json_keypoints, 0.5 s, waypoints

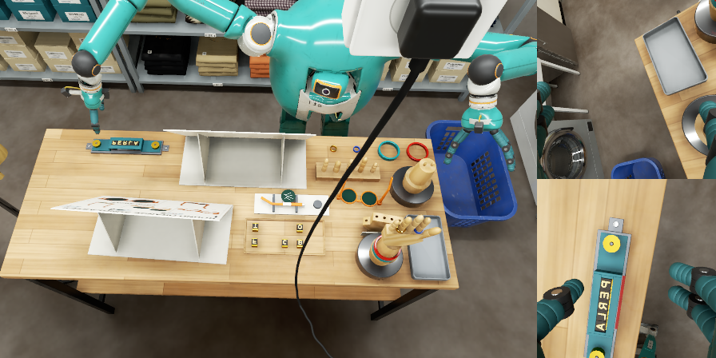R 221 -747 1006, 7 -22 -97, -98 -18 -3, 76, tips 0 -47 145, 12 45 147, -12 46 146. L 453 346 1171, 63 17 -76, -34 -82 -46, 126, tips 0 75 145, 12 -74 147, -12 -74 147. Base. Camera 961 -209 2066, -45 1 -89, -1 100 1
{"right": {"points": [212.3, -721.4, 1123.2, 267.5, -738.6, 1007.7, 173.6, -756.3, 1005.0], "thumb": [0.0, -47.3, 145.0], "index": [11.5, 45.2, 146.5], "middle": [-11.5, 45.7, 146.5]}, "left": {"points": [377.9, 326.1, 1262.0, 428.4, 285.9, 1137.2, 477.9, 406.0, 1204.0], "thumb": [0.0, 75.1, 145.4], "index": [11.5, -74.1, 146.5], "middle": [-11.5, -74.1, 146.5]}, "base": [0.0, 0.0, 0.000]}

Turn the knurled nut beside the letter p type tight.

{"right": {"points": [170.6, -656.2, 1172.5, 230.5, -687.2, 1062.4, 144.4, -727.9, 1068.4], "thumb": [0.0, -47.0, 145.0], "index": [11.5, 45.7, 146.0], "middle": [-11.5, 46.1, 146.2]}, "left": {"points": [377.4, 327.2, 1262.4, 428.4, 285.7, 1138.2, 477.7, 406.4, 1204.1]}, "base": [0.2, 0.1, 0.000]}
